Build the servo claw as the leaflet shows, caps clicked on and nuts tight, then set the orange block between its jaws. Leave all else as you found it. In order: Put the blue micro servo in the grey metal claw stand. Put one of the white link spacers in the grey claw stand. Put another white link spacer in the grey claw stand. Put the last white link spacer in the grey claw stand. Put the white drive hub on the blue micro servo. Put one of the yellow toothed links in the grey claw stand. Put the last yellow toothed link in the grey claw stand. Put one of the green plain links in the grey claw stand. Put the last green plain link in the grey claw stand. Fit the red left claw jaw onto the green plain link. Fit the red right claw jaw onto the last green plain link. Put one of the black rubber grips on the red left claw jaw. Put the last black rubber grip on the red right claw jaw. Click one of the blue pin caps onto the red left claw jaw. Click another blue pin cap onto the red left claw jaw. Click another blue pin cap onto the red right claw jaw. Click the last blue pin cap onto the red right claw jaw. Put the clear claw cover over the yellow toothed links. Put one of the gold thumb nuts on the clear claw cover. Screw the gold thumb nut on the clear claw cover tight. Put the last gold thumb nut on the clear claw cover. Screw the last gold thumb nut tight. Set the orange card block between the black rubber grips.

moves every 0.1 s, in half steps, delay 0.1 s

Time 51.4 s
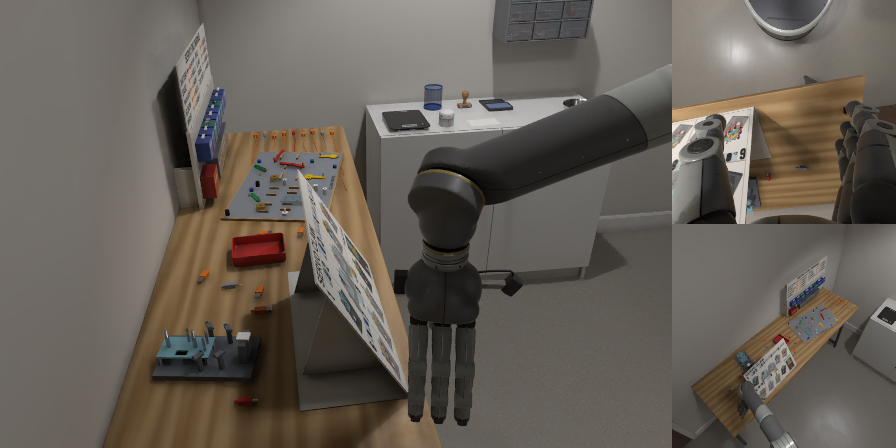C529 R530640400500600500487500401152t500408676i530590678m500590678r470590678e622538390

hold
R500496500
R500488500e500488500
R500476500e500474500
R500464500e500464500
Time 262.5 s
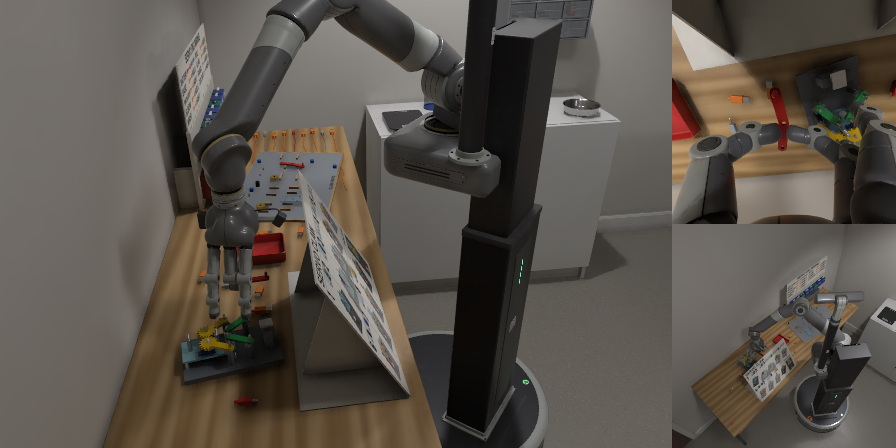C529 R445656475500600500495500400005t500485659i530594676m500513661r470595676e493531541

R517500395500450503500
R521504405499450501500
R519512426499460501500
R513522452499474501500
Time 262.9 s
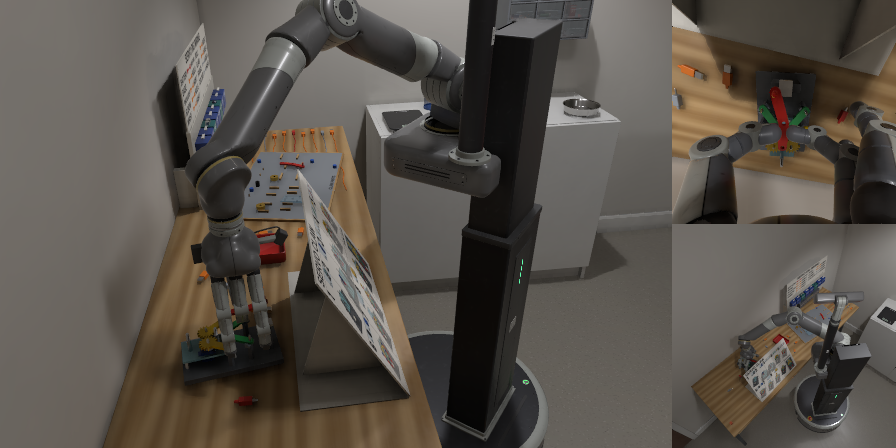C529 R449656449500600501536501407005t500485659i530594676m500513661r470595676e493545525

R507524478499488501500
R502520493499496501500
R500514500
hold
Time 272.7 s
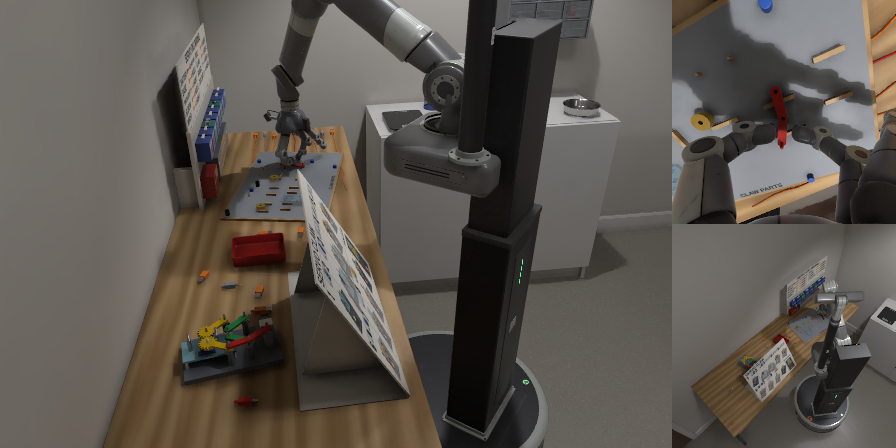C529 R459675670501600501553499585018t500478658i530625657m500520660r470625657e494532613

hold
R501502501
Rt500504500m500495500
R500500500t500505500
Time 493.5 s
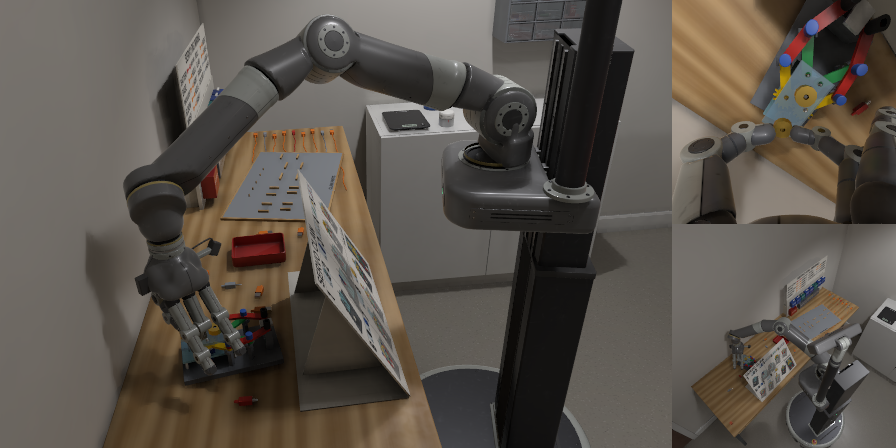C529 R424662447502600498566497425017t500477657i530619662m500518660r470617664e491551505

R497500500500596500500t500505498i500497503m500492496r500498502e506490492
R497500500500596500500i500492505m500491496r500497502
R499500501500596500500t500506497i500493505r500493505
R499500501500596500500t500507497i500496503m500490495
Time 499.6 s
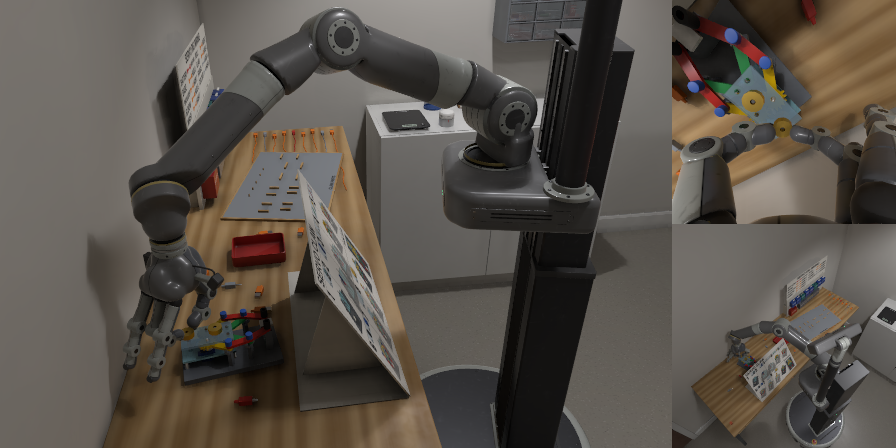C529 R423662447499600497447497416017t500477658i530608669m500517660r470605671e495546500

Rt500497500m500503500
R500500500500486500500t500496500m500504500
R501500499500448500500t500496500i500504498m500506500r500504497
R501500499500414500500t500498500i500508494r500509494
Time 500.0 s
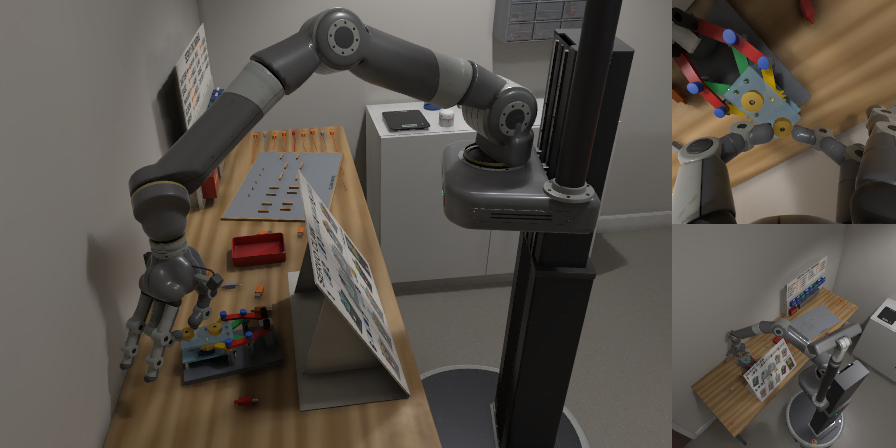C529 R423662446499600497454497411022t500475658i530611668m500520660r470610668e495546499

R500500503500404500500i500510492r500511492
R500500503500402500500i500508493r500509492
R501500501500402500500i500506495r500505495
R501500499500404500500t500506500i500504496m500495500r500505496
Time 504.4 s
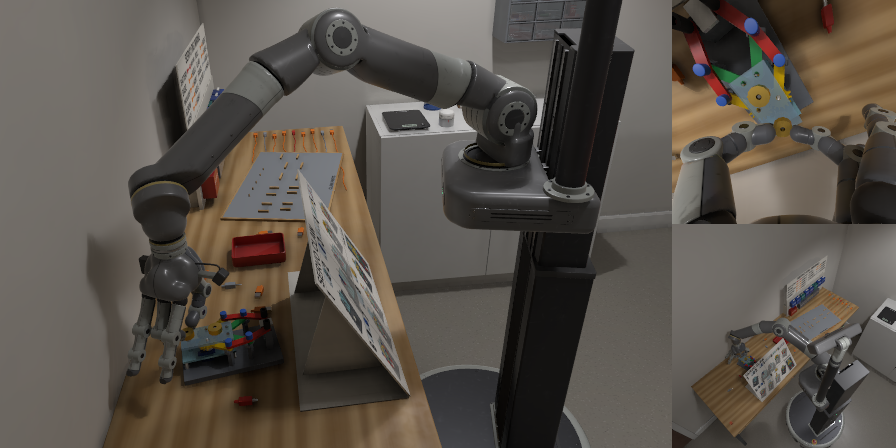C529 R423662447499600498459497409017t500477658i530606671m500518660r470613667e494547501

R500500500500516500500t500508496i500494503m500487494r500497502
Ri500495503r500492505
Ri500495502
R500502500500500500500t500506497i500497501m500490495r500496502
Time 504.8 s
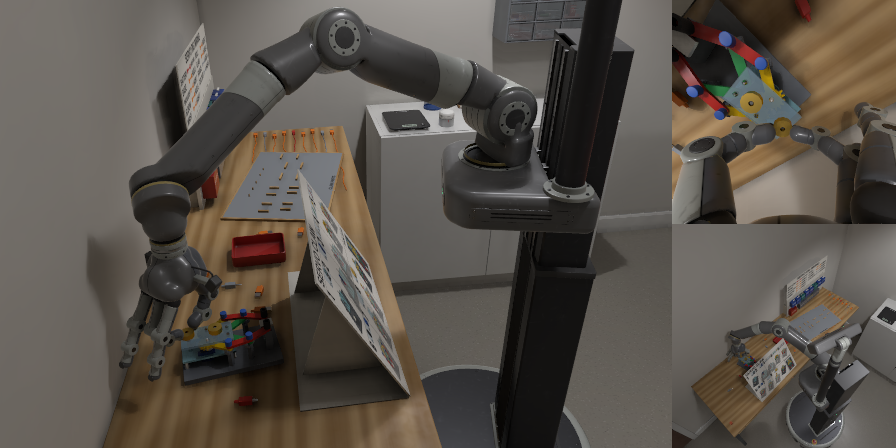C529 R423662447498600498445497416016t500477658i530598675m500517661r470605672e495546499

Rt500502499i500501499m500497499r500503498
Rt500499500i500504498m500501500r500506496
R500502500500498500500t500498500m500502500
R500502500500492500500t500496500m500504500
R500500500500456500500t500495500m500505500
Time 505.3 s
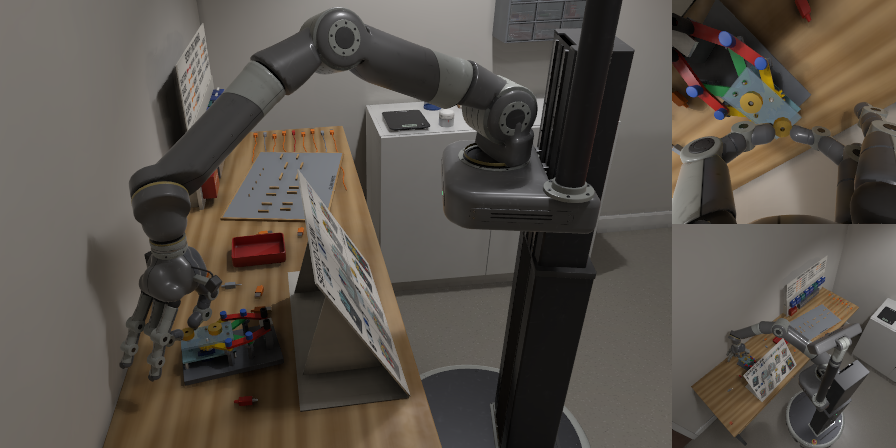C529 R423663447499600498446497416019t500476658i530600674m500518660r470609669e495546499

R501498499500418500500i500512493m500505500r500508495
R501498501500406500500t500499500i500518489r500511492
R500500503500404500500i500519488r500511492
R500500500500404500500t500501500i500513491
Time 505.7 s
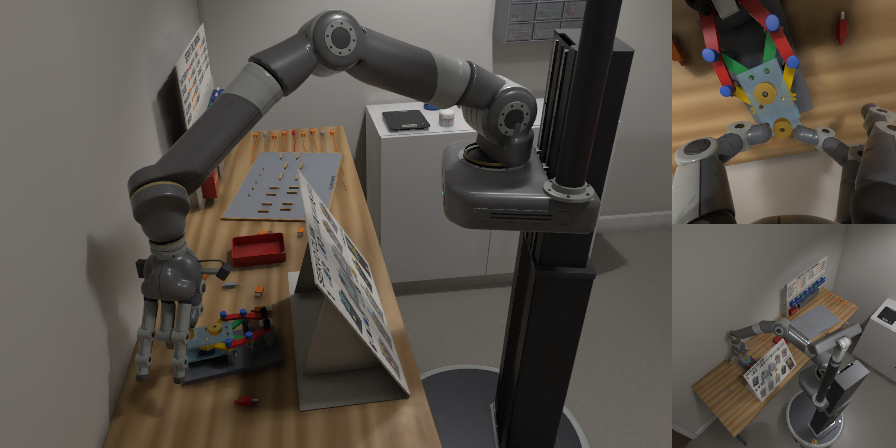C529 R423662446500600497494497400027t500473658i530610668m500523660r470617664e493548502

R500500500500404500500t500504500i500509493m500497500r500506494e486518521
R501500501500404500500t500506500m500494500r500504496
R500502503500404500500
R500500500500434500500t500504500m500494500
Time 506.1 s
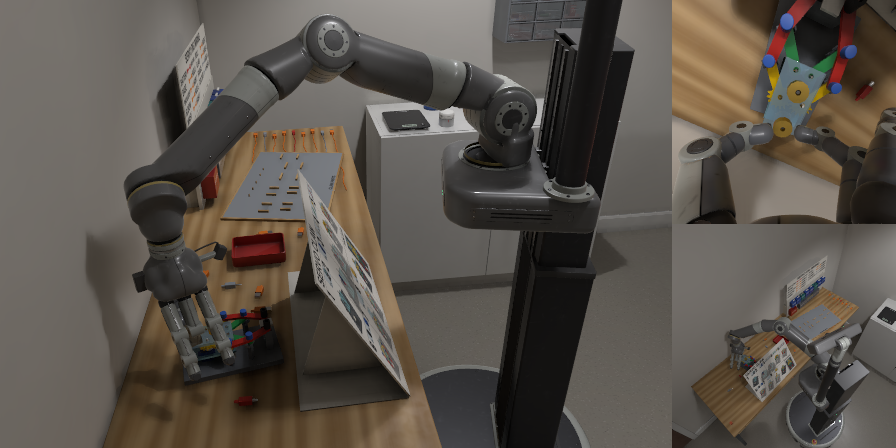C529 R424663447502600498570497429020t500477658i530624658m500520661r470624657e490552507

R500500500500474500500t500499500m500498499
Rt500501498i500498502m500495497r500497503
R500500500500504500500i500495504r500494505
R500500500500534500500t500503499m500494498r500493506
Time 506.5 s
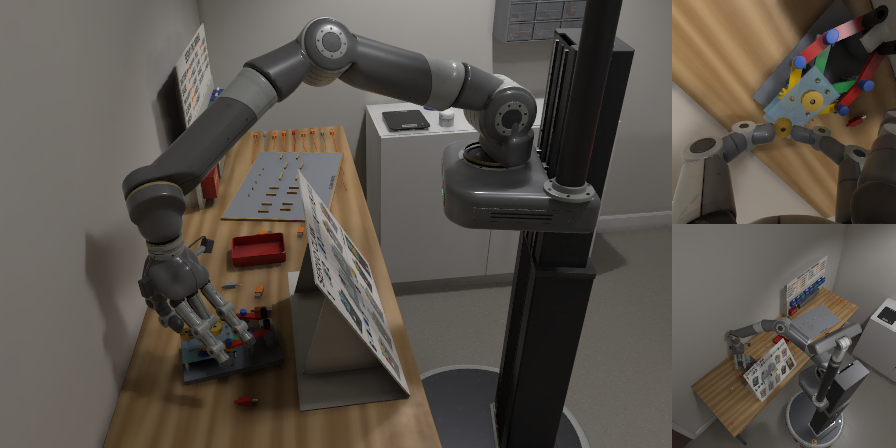C529 R424662447502600498584497446017t500478658i530625657m500518660r470624657e490552507

R500500500500572500500t500503499i500495504m500494498r500492506
R500500500500594500500t500504498i500492506m500493497r500492506
R497500500500598500500t500505498i500492506m500492497r500492506
R499500501500596500500i500492506m500491496r500492505
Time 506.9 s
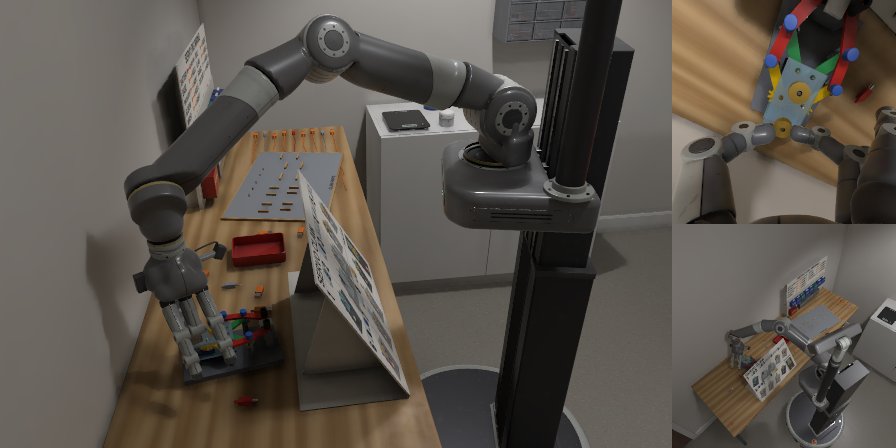C529 R424662446501600498550497414017t500477658i530618663m500518660r470615665e491550505

R499500501500596500500t500506498i500492505r500493504
R499500501500596500500t500507497i500493504m500490495r500494504
R500500500500596500500i500494504m500489495r500494504
R500500500500578500500t500504498i500499501m500494497r500498501
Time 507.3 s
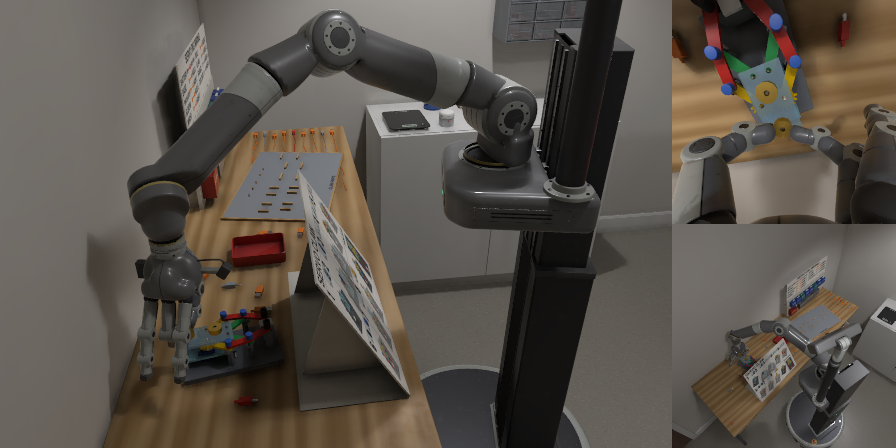C529 R423662447499600497478497403017t500478658i530607670m500518660r470606670e493547501

R500500500500538500500t500500499i500503498m500499500r500502498
Rt500498500m500501500
Rt500497500i500503498m500503500
R500500500500480500500t500496500m500505500
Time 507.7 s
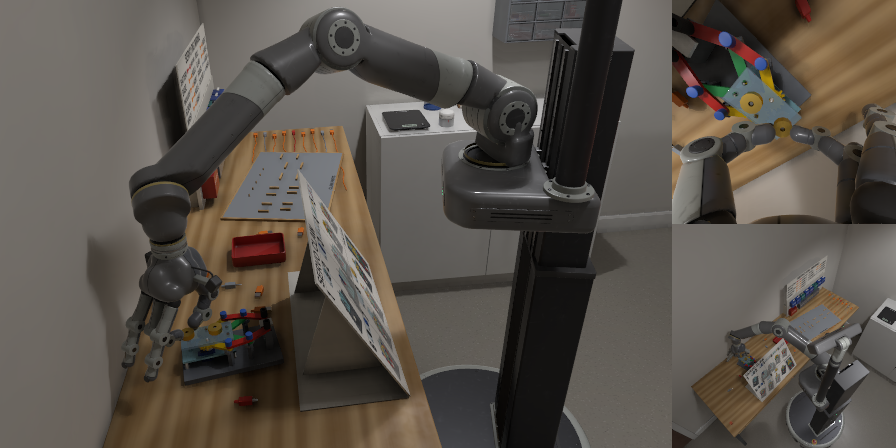C529 R423662447499600498445497416018t500477658i530608669m500518660r470606670e495546499

R501500499500440500500i500505497m500506500r500505497
R500500500500410500500i500509493r500510494
R500500500500402500500i500511492r500511493
R501500501500404500500i500510492r500511492
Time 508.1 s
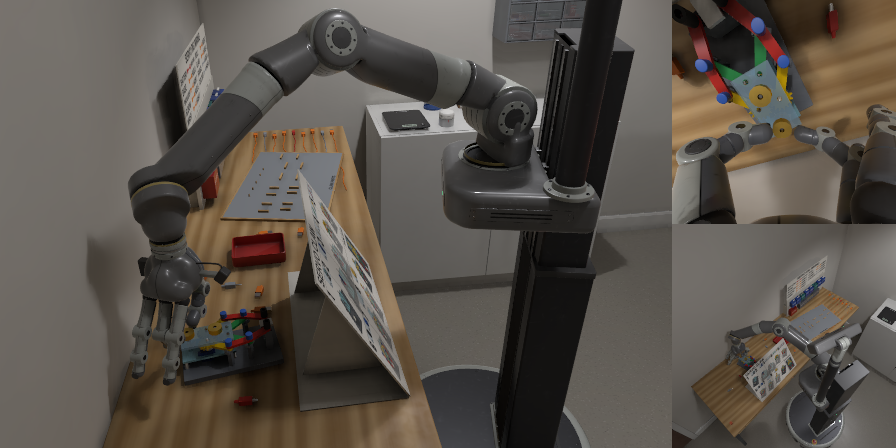C529 R423662446500600497492497400027t500474658i530615665m500524660r470613666e493548502

R501500501500404500500i500507494r500508493e488516522
R500500500500404500500t500506500i500505496m500495500r500507494
R501500501500404500500t500506500
R503500500500414500500i500501499m500495500
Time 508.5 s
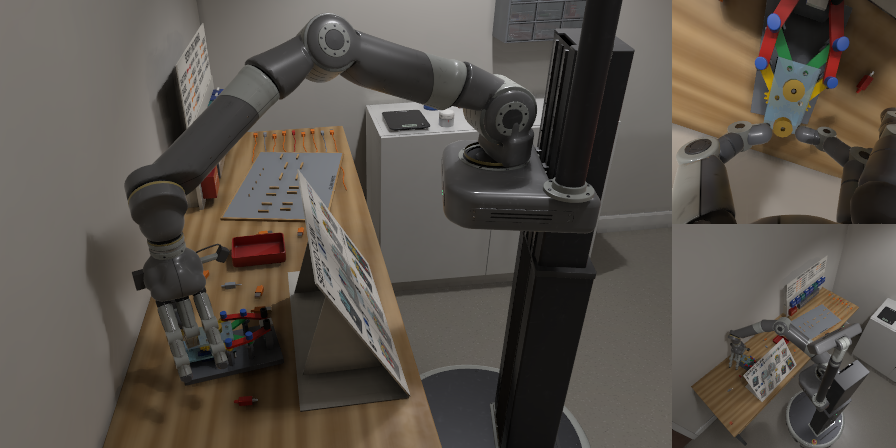C529 R423662447501600498555497416026t500474658i530624658m500523660r470623658e491551506

R500500500500450500500t500499500m500495500
Rt500498500m500495500
Rt500499500m500499500
R499500501500512500500t500502499i500498501m500497498r500498502
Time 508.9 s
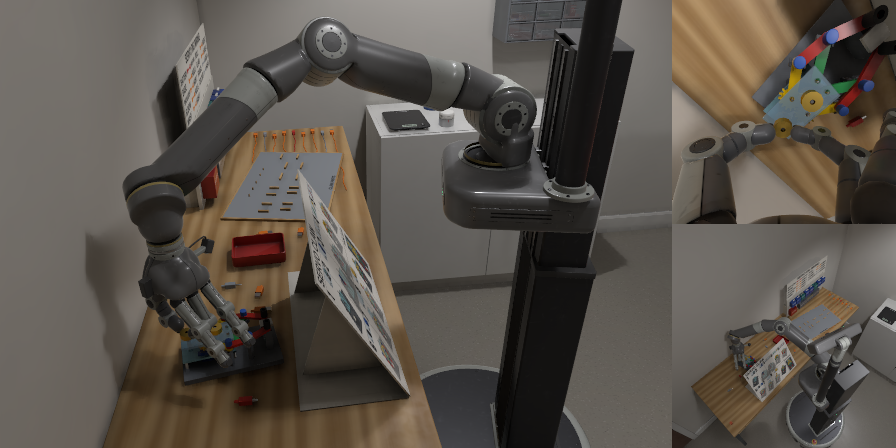C529 R424662446502600498584497445018t500476658i530624657m500517661r470625656e490552507

R499500501500548500500t500503498i500494505m500496497r500493506
R497500500500584500500t500504498m500494497r500493506
R497500500500598500500i500496504r500493506
R499500499500598500500i500494505m500493497r500493505
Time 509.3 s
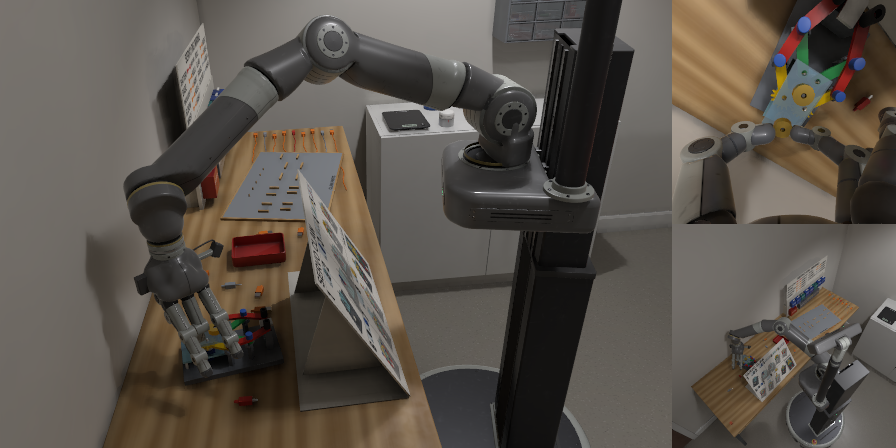C529 R424663446502600498560497420017t500477658i530620660m500518660r470620661e491551506

R497500500500596500500t500505498i500492506m500492496r500493505
R499500501500596500500i500492506r500494504
R499500501500596500500t500506498i500492505m500491496r500493505
R499500501500594500500t500505498m500492496e508492488
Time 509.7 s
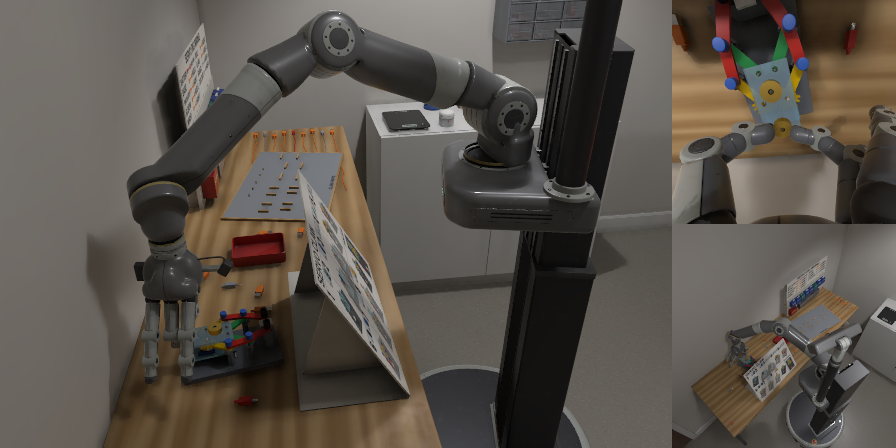C529 R423663446500600497479497402017t500477658i530612667m500518660r470612667e494547501

R500500500500562500500t500502499i500500499m500496498r500499500
Rt500499500i500505497m500501500r500504497
R500500500t500498500m500502500
R500500500500496500500t500496500m500504500
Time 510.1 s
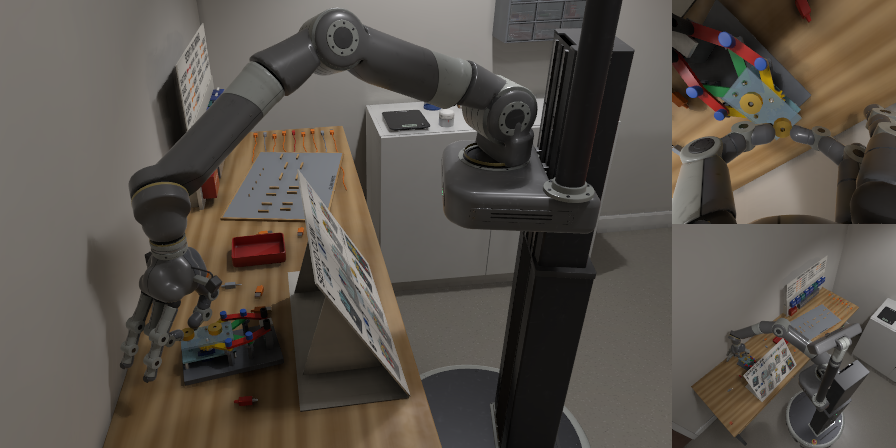C529 R423663447499600498445497417017t500477658i530610668m500518660r470609669e494547500

R500500500500464500500t500496500i500503498m500506500r500504497
R501500499500424500500t500498500i500507495r500508494
R501500501499406501500i500509493r500510493
R501500501500402500500i500508494r500508493
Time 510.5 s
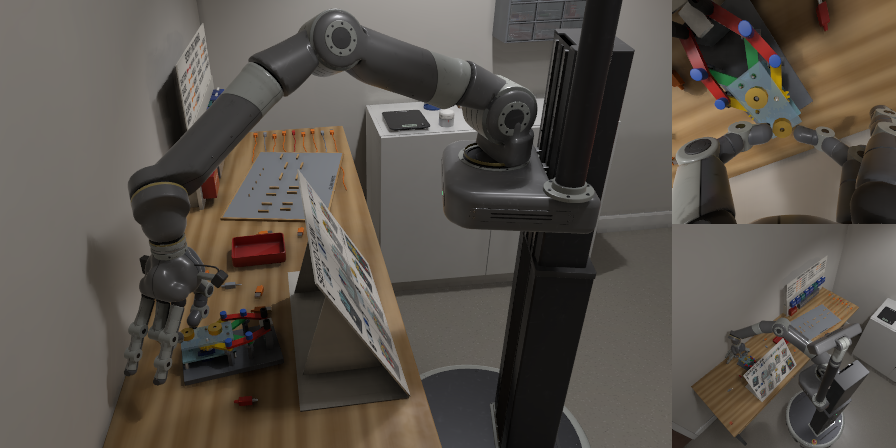C529 R423663446500600497481497402026t500473658i530618663m500523660r470617663e493548503

R501500501500402500500i500505496r500505496
R501500499500404500500t500502500i500503497m500499500r500503497
R501500501500404500500t500506500m500495500
R500500500500404500500t500505500r500501499
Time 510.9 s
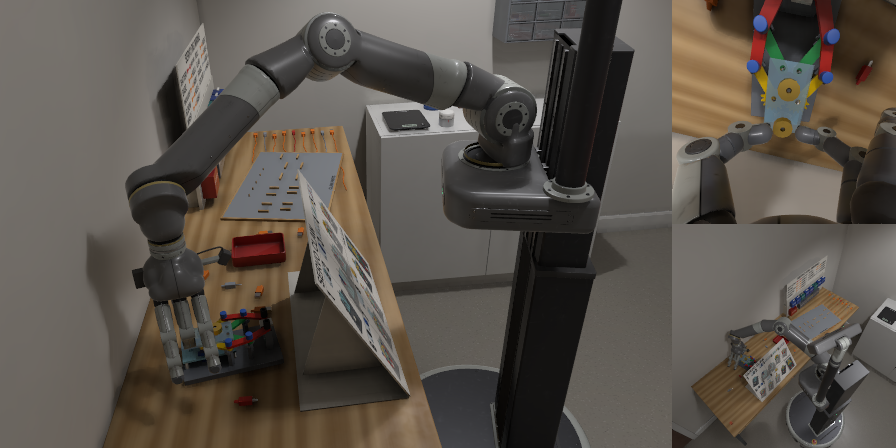C529 R424662447501600498553497415026t500474658i530623658m500523660r470624658e491551506

R500500500500428500500t500504500m500495500
R500500500500468500500t500498500m500495500
Rm500495500
Rt500500499m500498499r500499501
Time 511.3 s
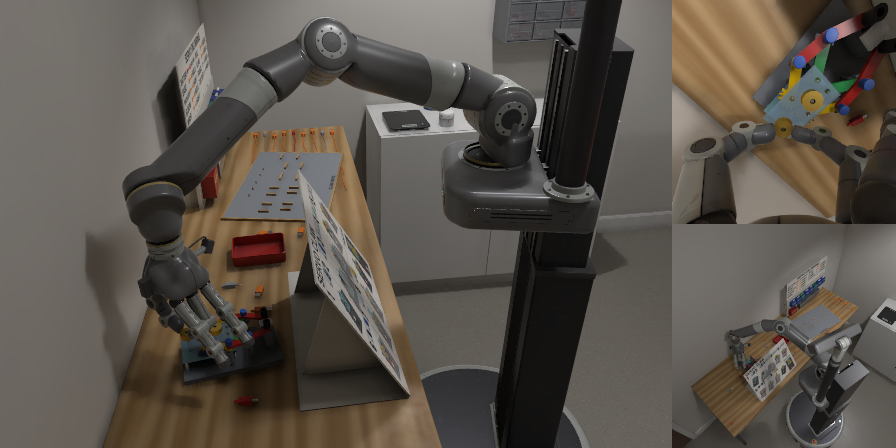C529 R424662447502600498584497445018t500478658i530624657m500519660r470625657e490552507

R499500501500526500500t500503498i500496504m500496497r500495504
R499500501500566500500t500503499i500493506r500493506
R497500500500590500500t500504499i500493506m500494498r500493506
R499500499500596500500t500505499i500495504m500493497r500493505
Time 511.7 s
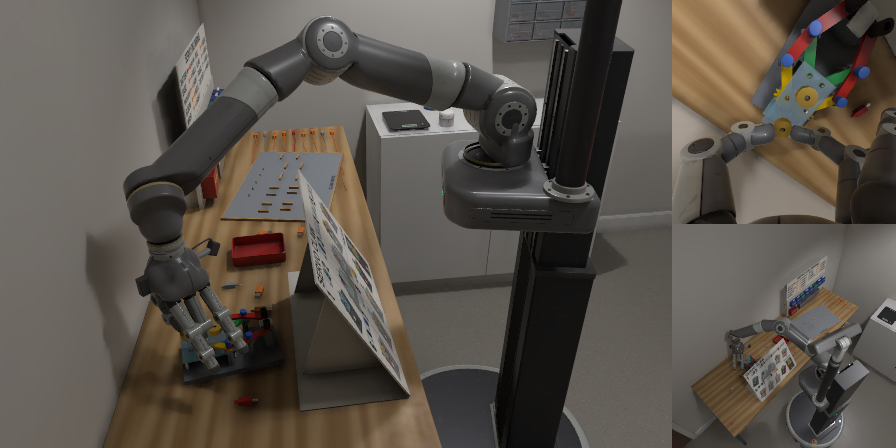C529 R424663446502600498561497421018t500477657i530620661m500518660r470620661e491551505

R499500499500596500500i500494504m500492497r500492506
R499500501500596500500t500505498i500494505m500492496r500492505e506490492
R499500501500596500500t500506497i500493505m500491495r500492505
R499502501500596500500i500493504m500490495r500492505
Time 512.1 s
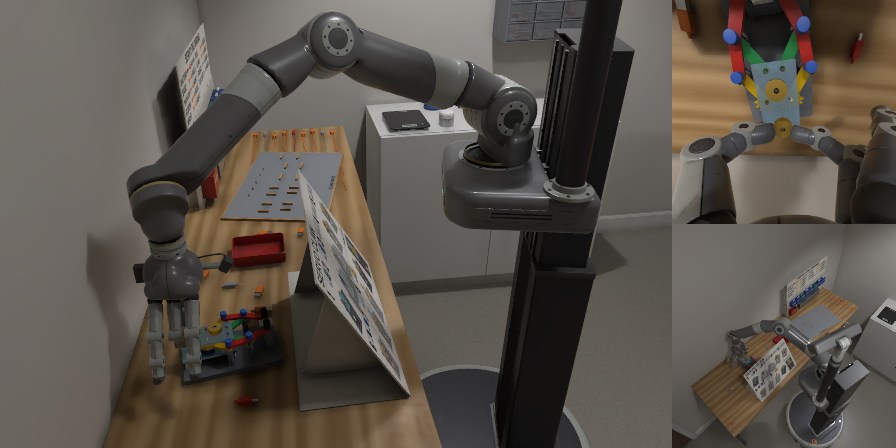C529 R423662446500600497500497400017t500477658i530614666m500518660r470612667e492549503

R499500501500584500500t500507497i500498501m500489495r500493504
R499500499500546500500i500503498m500488494r500493504
R500500500500514500500t500508496i500505496r500493504
hold
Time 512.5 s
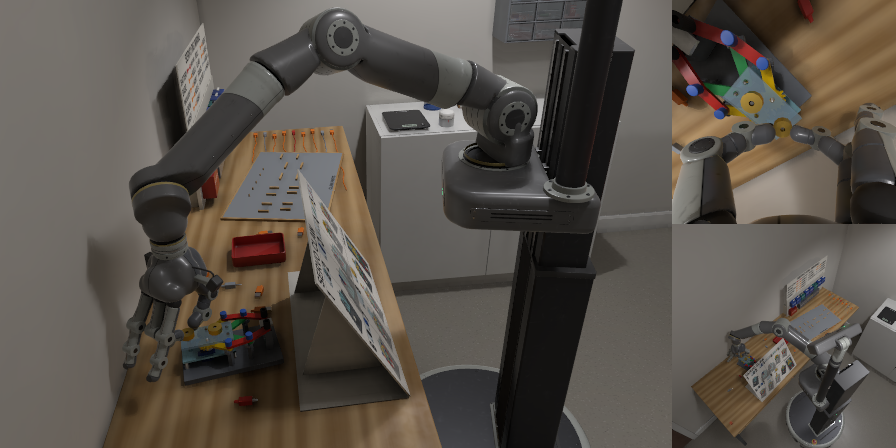C529 R423662447499600498446497416017t500477658i530605672m500518660r470603672e494547500

Ri500502499m500487493r500495503
Rt500505498m500492496r500498501
Rt500501499i500502499m500498499r500501499
Rt500499500m500501500r500503498
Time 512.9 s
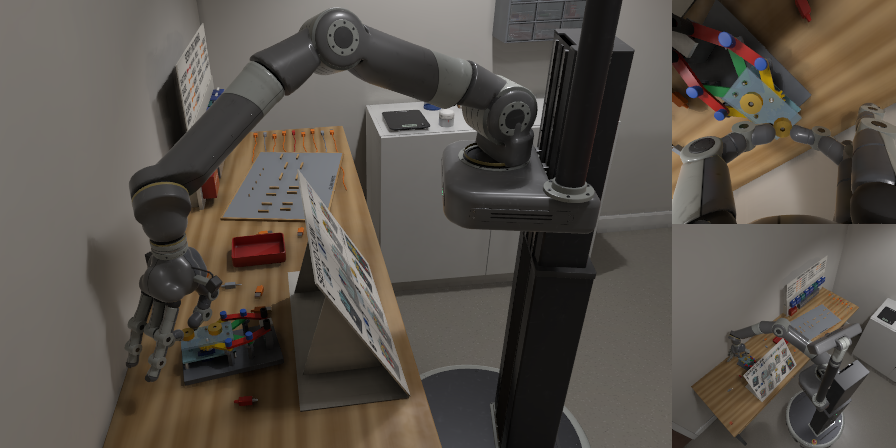C529 R423662447499600498445497417017t500477658i530606672m500518660r470597675e494547500

Rt500497500m500503500
R500502500500486500500t500496500m500504500
R500500500500448500500t500496500i500505496m500506500r500508496
R500500500500414500500t500498500i500509494r500516491
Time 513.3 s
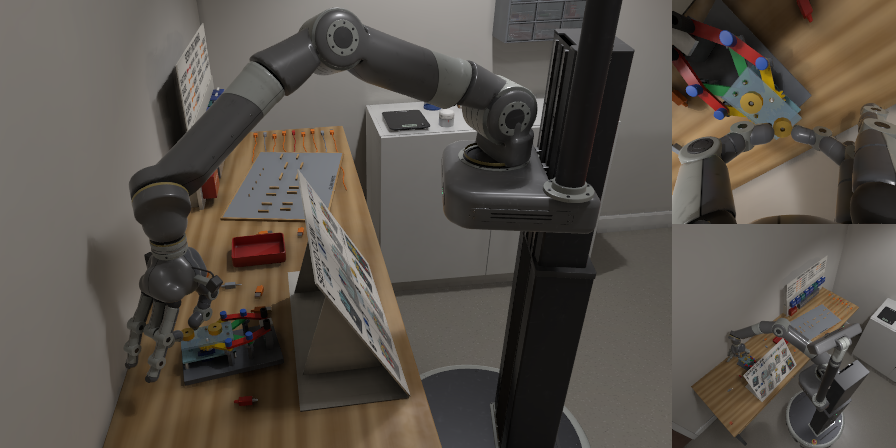C529 R423663447499600498449497414021t500475658i530606671m500520660r470600674e494547500

R500500500500404500500i500510493r500519488
R503500500500402500500i500512491r500515489
R501500501500402500500i500509493r500509492
R501500501500404500500t500506500i500508493m500495500r500506494
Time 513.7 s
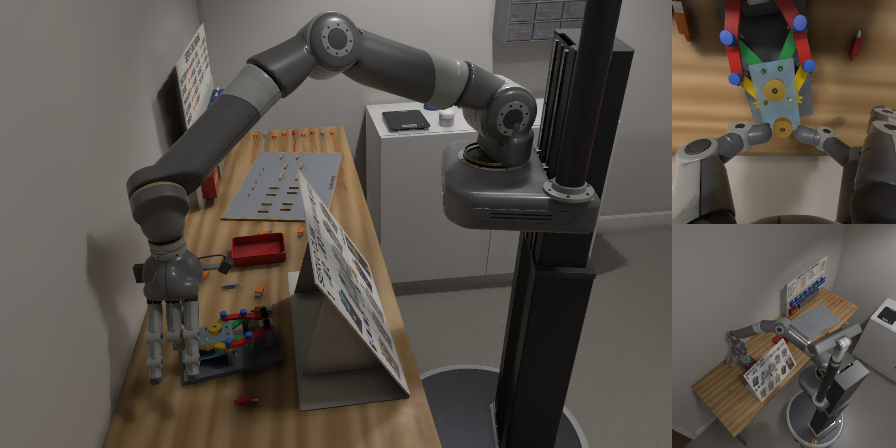C529 R424663446500600497517497401028t500473658i530617664m500524660r470618662e492549504

R501500501500404500500
R500500500500408500500m500495500
R500500500500442500500t500499500m500494500
Rm500495500
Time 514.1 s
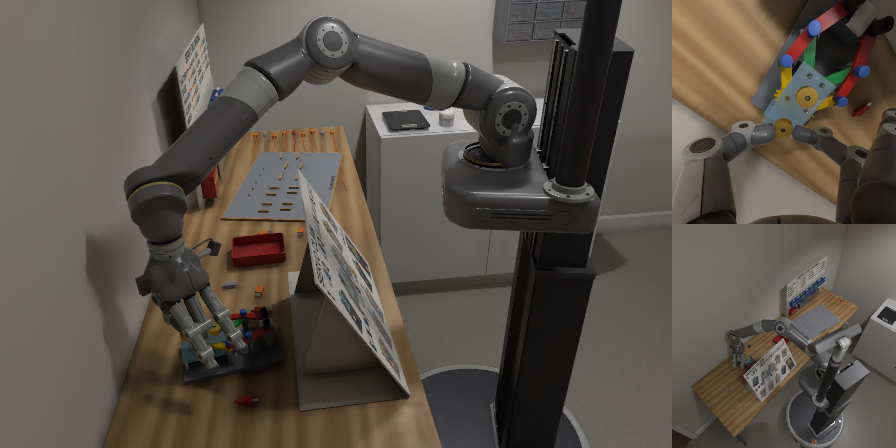C529 R424663447502600498579497438019t500477658i530624657m500520660r470624657e490552507

Rt500500499m500498499
R499500501500506500500t500503498i500497502m500496497r500499502
R499500501500538500500i500495504r500497503
R499500501500576500500t500504499i500493505m500494498r500494505
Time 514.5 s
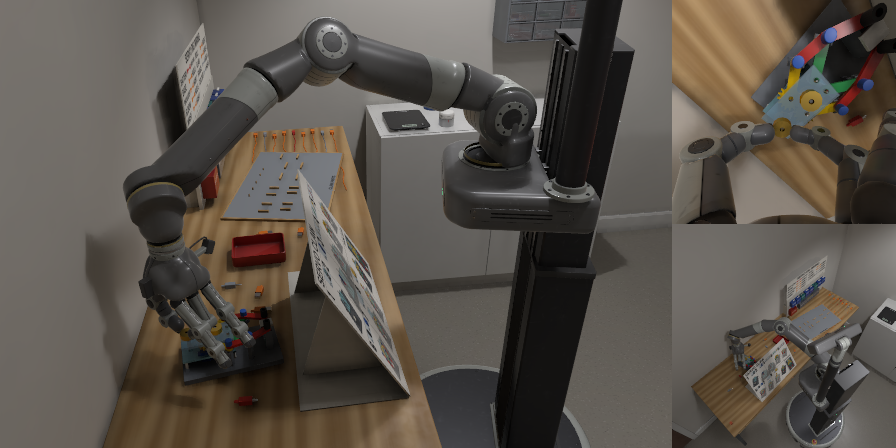C529 R424663446502600498583497444018t500477658i530624658m500518660r470625657e490552507

R499500501500594500500i500493505m500493498r500493506
R499500501500596500500t500504499i500493505m500493497r500492506e506490492
R500500500500596500500t500505498i500495504m500492496r500492506
R500500500500596500500t500506497i500495504m500491495r500492506
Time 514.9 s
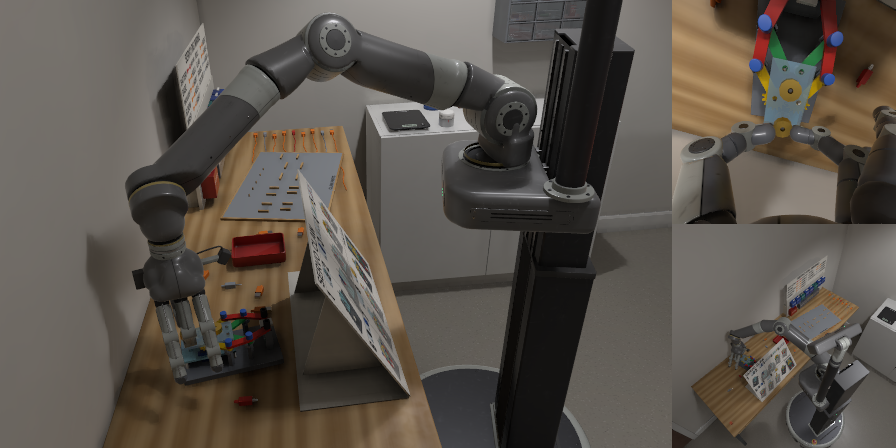C529 R424663446501600497531497405017t500477658i530615664m500518660r470617663e491550505

R500500500500596500500i500494504m500490495r500492505
R500500500500596500500t500507497i500492505m500489495r500492505
R500500500500574500500t500503499i500498501m500494498r500498501
R500500500500534500500t500500499i500504497m500499500r500505497
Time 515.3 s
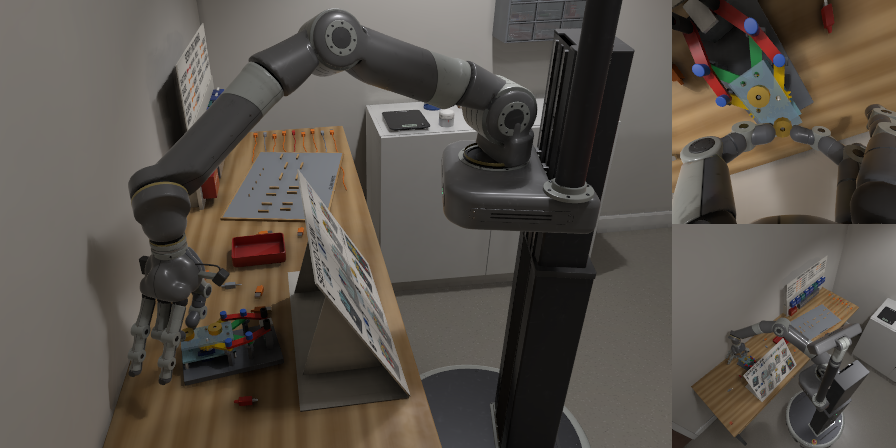C529 R423663447499600498452497412017t500477658i530607669m500518660r470606670e494547500

Rt500498500m500502500
Rt500497500m500503500
R500500500500474500500t500496500m500505500
R500500500500434500500t500497500i500505497m500506500r500505496
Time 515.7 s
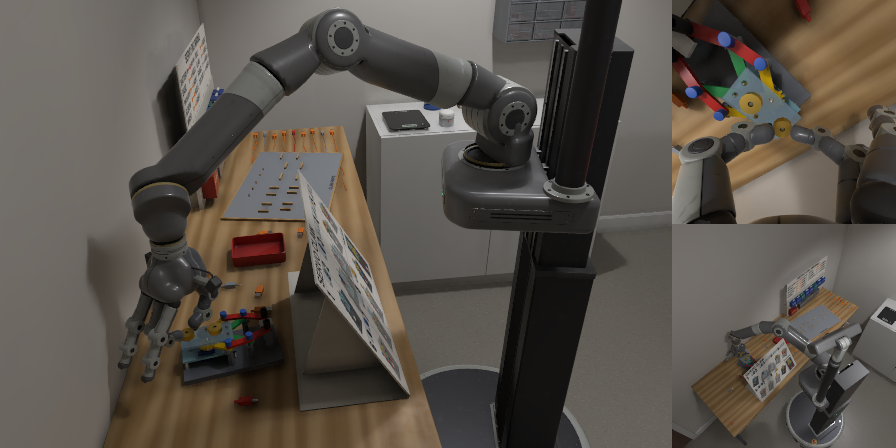C529 R423663447499600498445497417020t500476658i530612666m500519661r470612667e494547499

R500500500500410500500t500499500i500507495r500509493
R501500501500404500500i500508494m500502500r500510492
R501500501500402500500i500507494r500508494
R501500501500404500500i500506496r500505496
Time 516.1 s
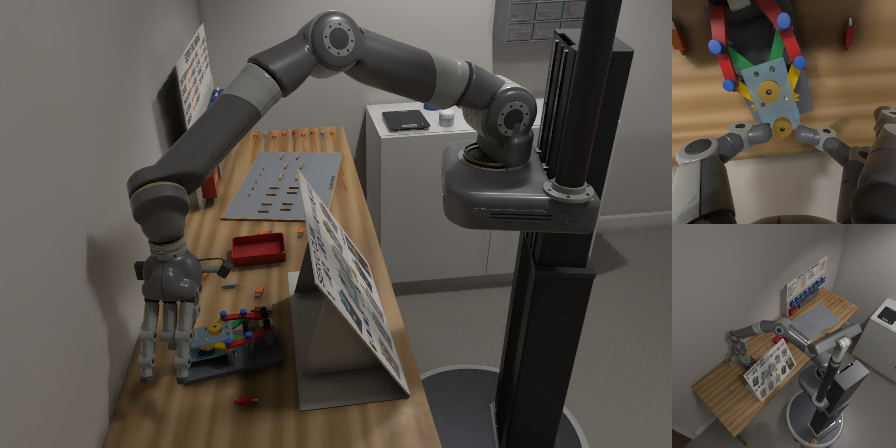C529 R424663446500600498512498401027t500473658i530619661m500524661r470621660e492549504

R500500500500404500500t500506500i500504497m500494500
R500500500500404500500
R500500500500416500500m500494500
R500500500500454500500t500499500m500494500r500502498
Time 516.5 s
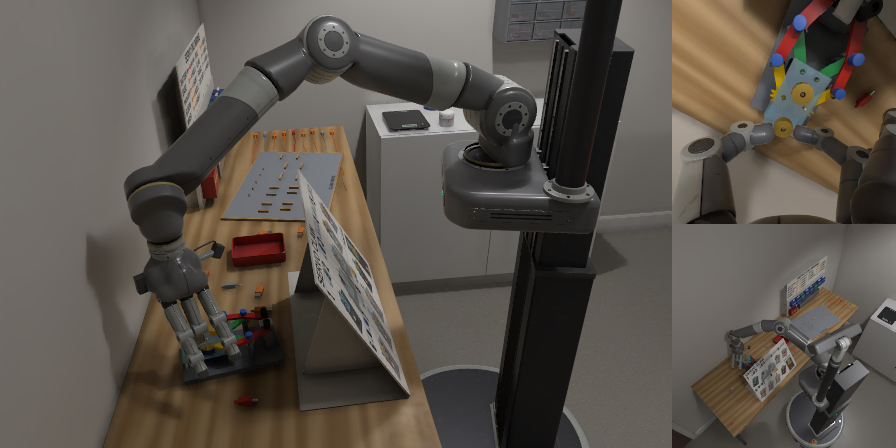C529 R424663447502600498571497429020t500477658i530624657m500520661r470622659e491552506

Rt500500499i500499501m500496498e495506507
Rt500501498i500495504m500495497r500499500
R500502503500514500500i500493506m500497497r500498501
R499500501500550500500t500505498i500492506m500494497r500498502
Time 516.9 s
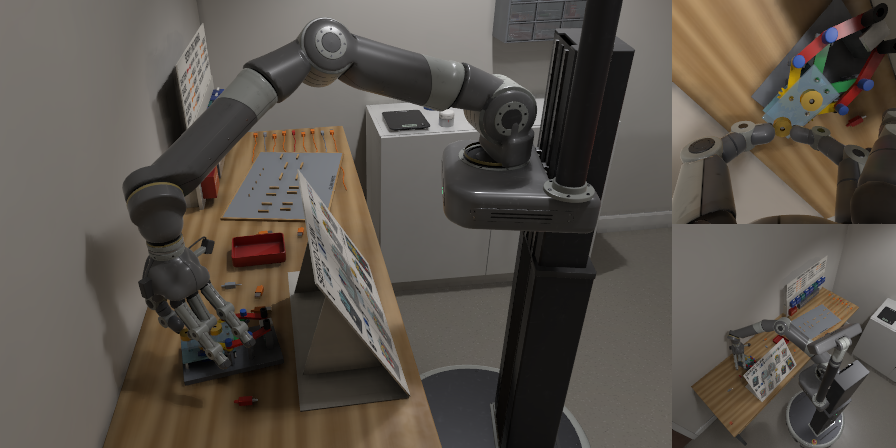C529 R424663446502600498584497445017t500477658i530623658m500518660r470621661e490553507

R499500501500584500500i500492506r500499500
R500500500500596500500t500505498i500492506m500493497r500500499
R500500500500596500500t500505498i500492505m500491497r500499501
R500500500500596500500t500506497i500492505m500491496r500501500
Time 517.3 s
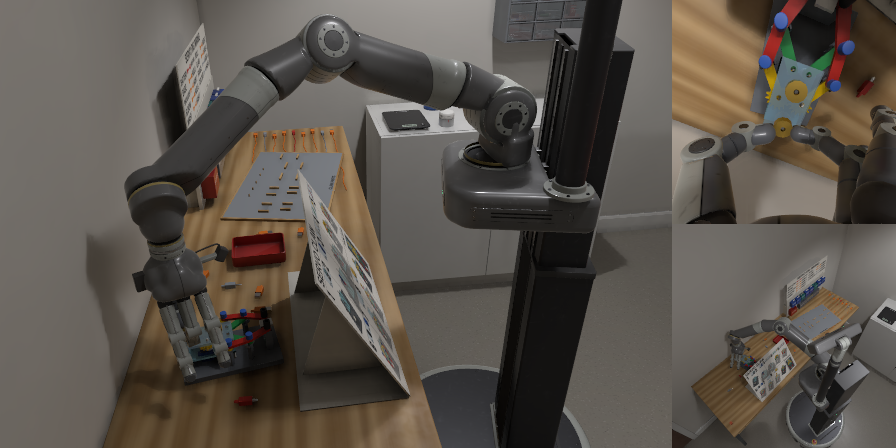C529 R424663446501600498543497410017t500477658i530613666m500518660r470613666e491551505

R500500500500596500500i500493504m500490496r500501499
R500500500500596500500t500507497i500494504m500489495r500499501
R500500500500594500500t500506497i500495503m500491496r500497502
R500500500500562500500t500503499i500499500m500496498r500499501
